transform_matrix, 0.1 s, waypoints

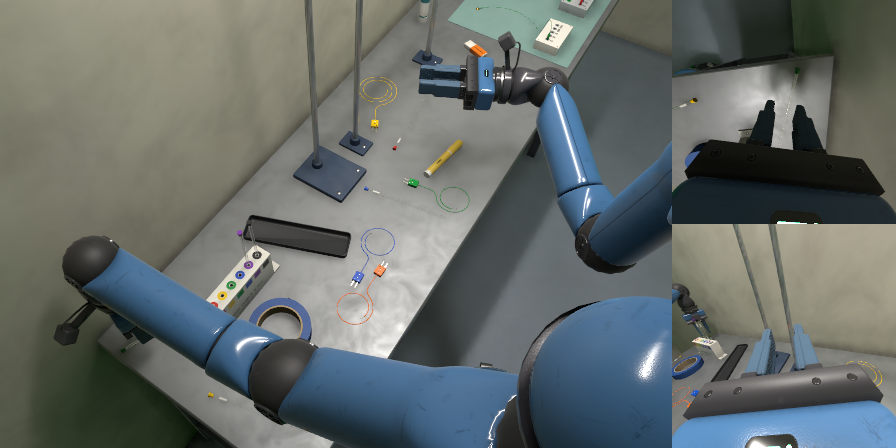R 539 -345 209, 85 53 -1, 53 -85 0, 28. L 653 305 59, 0 0 -100, 98 -22 0, 28. Base. Camera 161 377 946, 35 -42 -84, -77 -63 -1
right matrix: 0.012 0.534 0.845 0.539 0.007 -0.845 0.534 -0.345 1.000 -0.001 -0.014 0.209; gripper: 0.028
left matrix: 0.217 0.976 0.001 0.653 0.976 -0.217 0.002 0.305 0.002 0.000 -1.000 0.059; gripper: 0.028
base: 0.000 0.000 0.000

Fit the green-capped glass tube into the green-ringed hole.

right matrix: 0.013 0.534 0.845 0.540 0.006 -0.845 0.534 -0.345 1.000 -0.001 -0.014 0.208
left matrix: 0.210 0.978 0.008 0.662 0.978 -0.210 -0.002 0.305 0.000 0.008 -1.000 0.034; gripper: 0.019
